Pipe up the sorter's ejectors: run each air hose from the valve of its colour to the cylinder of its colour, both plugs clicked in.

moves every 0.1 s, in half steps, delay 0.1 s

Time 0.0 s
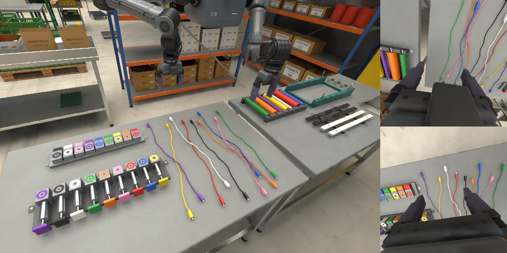C541 R480614452500600500588500547094e414526471 L587609433500600500412500453094e595584518

hold
L501500487493500498500
L503498467482500498500
L505494451473500497500
L507492440467500497500
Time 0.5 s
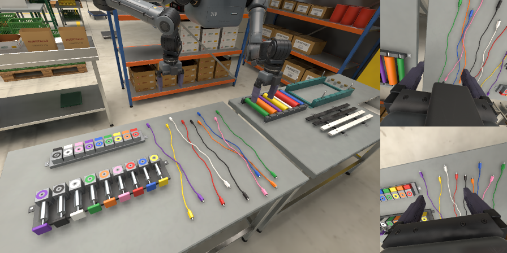C541 R480614452500600500588500547094e414526471 L587609430501600494411498454094e595584518

L521496447475506490500
L538508471488516481500
L560518484499528470500
L580524485504538460500
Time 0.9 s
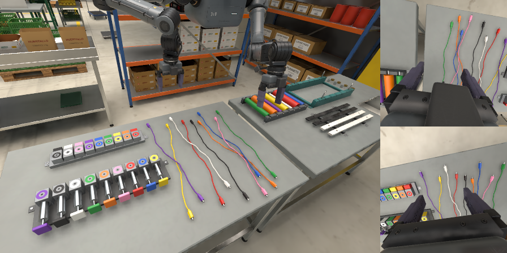C541 R480614452500600500588500547094e414526471 L594609419510597476407500462094e597584517

L588522484509544456500
L584520485513548456500
L578518486516548458500
L573516490519548461500
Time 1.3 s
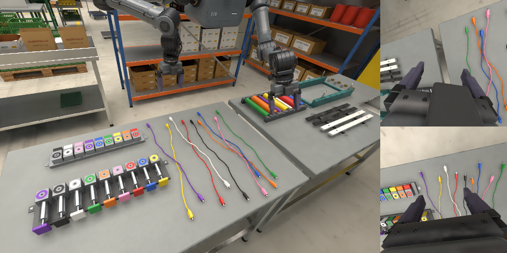C541 R481614452500600500588500547094e414526471 L612614416534591477406534497094e610581516

L570512493524548461500
L566510494526546462500
L565510497530546465500
L568508500532546466500
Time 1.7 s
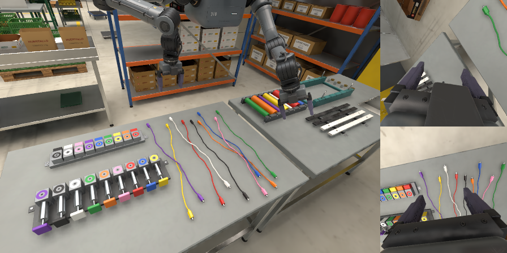C541 R480614452500600500588500547094e414526471 L628617414552583478426556538094e620576514

L572506505535544468500
L576504510537542469500
L583500516541538467500
L591498519544536469500
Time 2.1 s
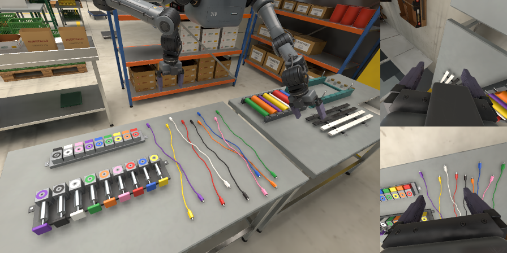C541 R480614452500600500588500547094e414526471 L645618416565574480460554574094e628570513

L597494525547534472500
L601490535550532473500
L598486540548528475500
L592484540546522480500
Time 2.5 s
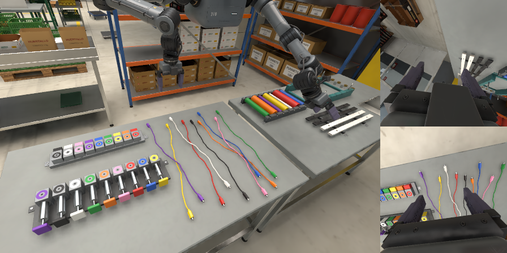C541 R481614452500600500588500547094e414526471 L667617422576564488493527596094e636563514

L575484534539516483500
L553488527528510489500
L528492517517506494500
L509496507
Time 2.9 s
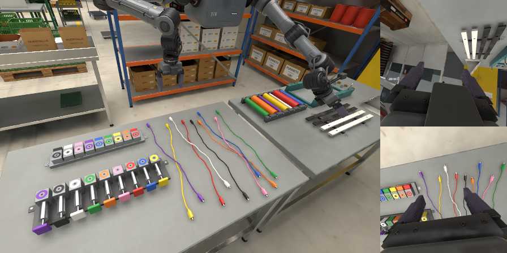C541 R481614452500600500588500547094e414526471 L681613429581558495505501600094e642559515

hold
hold
hold
R502500499
R504502500501496497500
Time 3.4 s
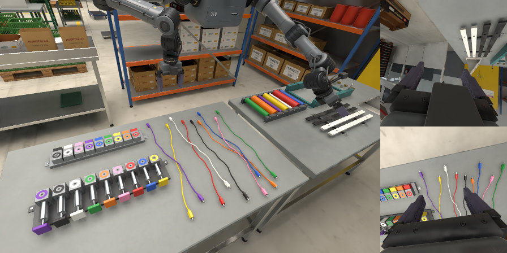C541 R481614452500600500588500547094e414526471 L682613430582557495506500600094e643559515

R509504501503492497500
R515506501502488495500e502516499
R524510502502484493500e502508495
R526510501503480490500e505514496
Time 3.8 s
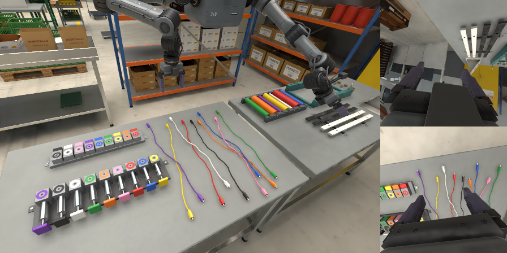C541 R483615452503600502586497552094e414528471 L682613430582557495506500600094e643559515

R533510503502476489500e506524498
R537512503502472489500e508524493
R544510503501470487500e515524488
R549510501501466487500e515524484
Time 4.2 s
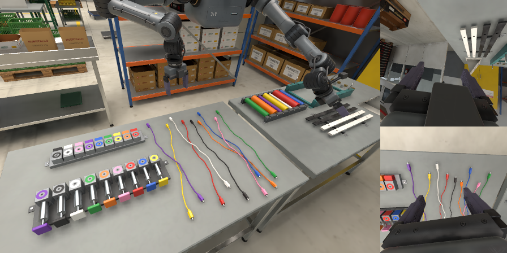C541 R490618452510599504574490566094e415533470 L682613430582557495506500600094e643559515

R552510502501464487500e518524480
R553506499499462485500e520522480
R551504500497460486500e522520479
R551504500497460486500e525514476
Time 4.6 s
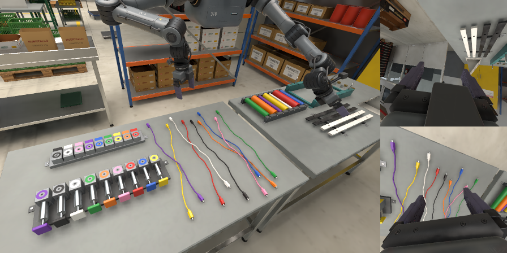C541 R500619453518598508555483582094e420538465 L682613430582557495506500600094e643559515

R549502499496462489500e526508473 L502500499
R544502498494462489500e526506473
R540500498495464491500e524502474 L500500500
R535498497495468491500e525498476
